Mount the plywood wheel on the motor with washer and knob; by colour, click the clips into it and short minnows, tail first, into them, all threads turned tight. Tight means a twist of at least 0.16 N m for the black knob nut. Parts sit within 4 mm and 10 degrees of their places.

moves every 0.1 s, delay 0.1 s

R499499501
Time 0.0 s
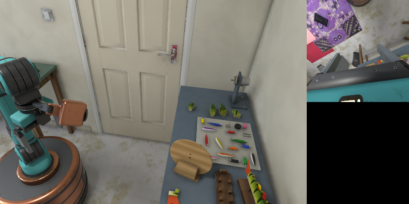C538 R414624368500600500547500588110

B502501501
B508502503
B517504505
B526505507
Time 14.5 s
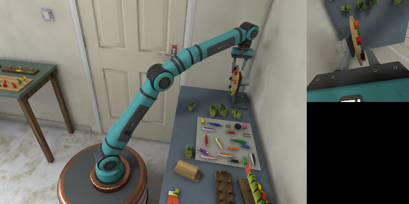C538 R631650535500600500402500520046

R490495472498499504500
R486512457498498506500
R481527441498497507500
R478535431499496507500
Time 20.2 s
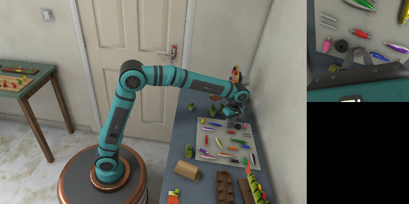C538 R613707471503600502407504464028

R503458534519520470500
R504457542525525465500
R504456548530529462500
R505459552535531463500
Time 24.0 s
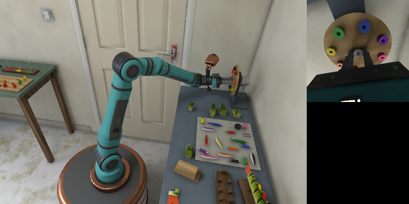C538 R630673536598490480520500598028

hold
R497498500
R492498501
R486498502
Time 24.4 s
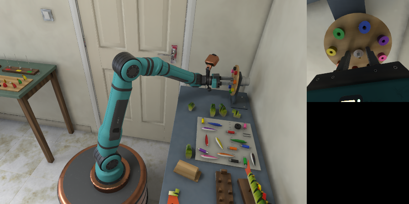C538 R630673535598490480520500598047

R478498500497498502500
R473499495492494505500
R475498483483488510500
R480500472473481516500
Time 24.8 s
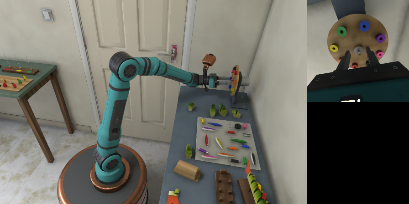C538 R624673536598491483518504598047

R485500461465476519500
R486501455459472521500
R486501452455470521500
R486502451453468521500
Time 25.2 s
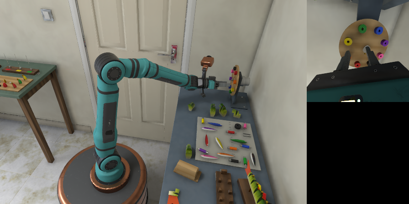C538 R619673525599508506491539592047

R488505449452467521500
R492510446451466523500
R498518443452466524500
R504523442454465526500
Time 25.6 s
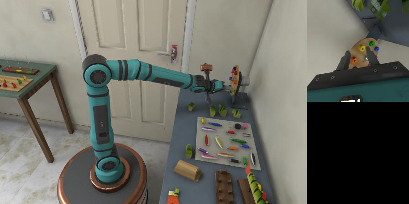C538 R616675509587541528451573548047

R509528442457465528500
R513530444459465530500
R514530445462465532500
R514530446465465534500
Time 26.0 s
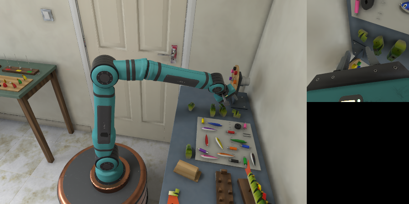C538 R618683491558577527423562485047

R513530450470467535500
R512531455475471533500
R509532467483479526500
R506531479489487518500
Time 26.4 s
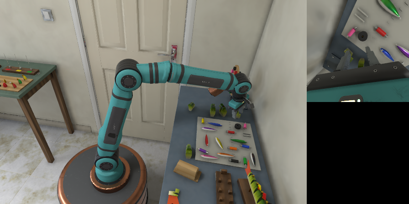C538 R623693474517598509423519439047

R503522490494493510500
R501512496
hold
hold
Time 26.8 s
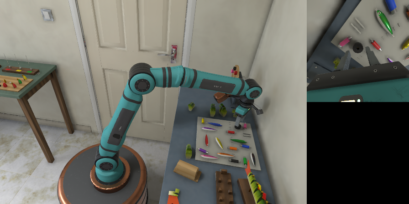C538 R625702468500600500430500429047

hold
hold
hold
hold
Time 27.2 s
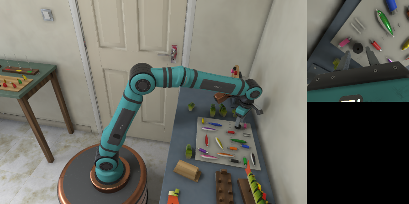C538 R625702468500600500430500429047

hold
hold
hold
hold
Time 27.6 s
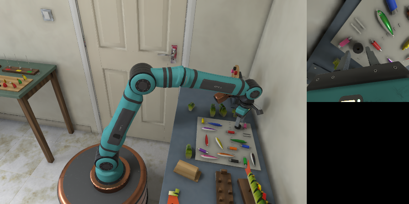C538 R625702468500600500430500429047

hold
hold
hold
hold
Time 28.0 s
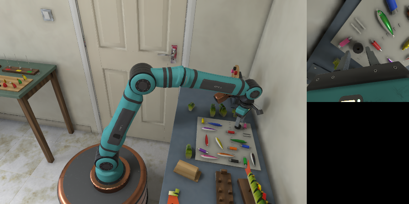C538 R625702468500600500430500429047

hold
hold
hold
hold
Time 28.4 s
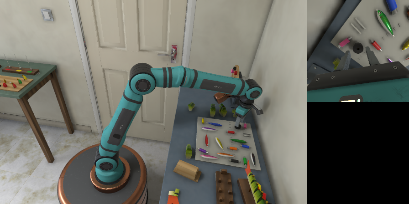C538 R625702468500600500430500429047

hold
R499505499500501500505
R498511499
R498516499
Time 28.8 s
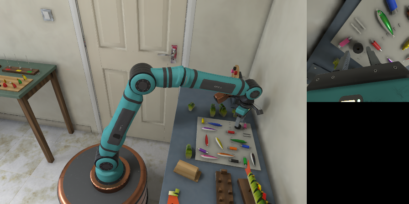C538 R625702468500600500430500429052

R498516499
R499514499
R499511500
hold
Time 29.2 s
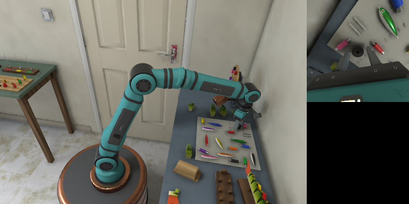C538 R624708468500600500429500429052

hold
hold
R499499499
hold
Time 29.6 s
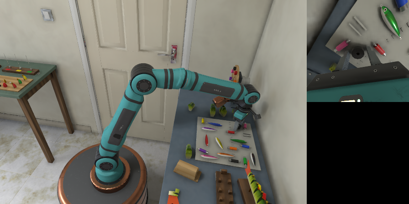C538 R624710468500600500429500429052

hold
hold
hold
R499498499500500500460
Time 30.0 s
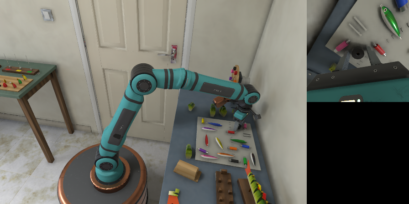C538 R625710468500600500429500429052

R499498499500500500460
R499498500500500500460
R499499500500500499490
R499499500500500499490
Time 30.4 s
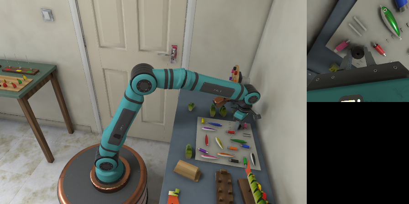C538 R625710468500600500429500429035

R499498499500500500490
hold
hold
hold
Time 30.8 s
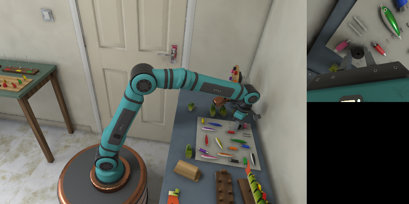C538 R625710468500600500429500429035

hold
hold
hold
hold
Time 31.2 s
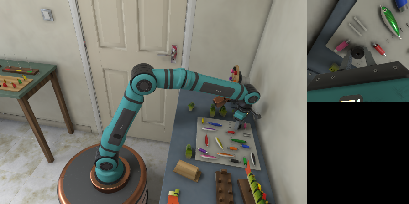C538 R625710468500600500429500429035

hold
hold
hold
hold
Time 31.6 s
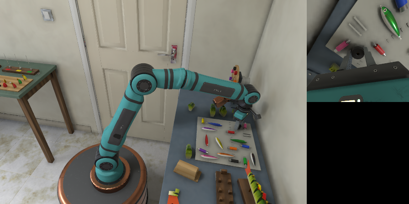C538 R625710468500600500429500429035

hold
hold
hold
R499491500
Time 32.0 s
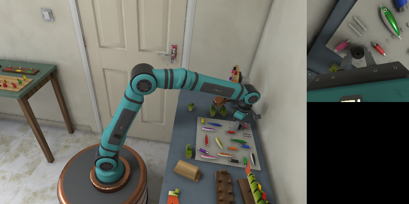C538 R625710468500600500429500429035

R498483501501500498500
R496472509504499492500
R492464519509498484500
R487459534515497472500
